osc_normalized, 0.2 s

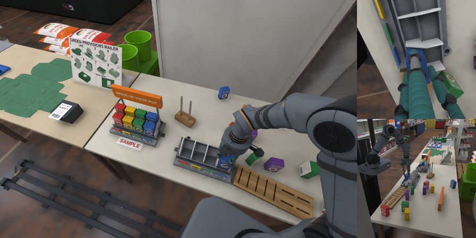R 358 173 128, 1 -1 -100, 73 68 0, 42. Base. Camera 2 206 816, 50 31 -81, 52 -85 0

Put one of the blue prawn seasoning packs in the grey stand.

[0.003, -0.002, -0.101, 0.022, -0.008, 0.000, 0.40, 0.000, 0.000, 0.000]
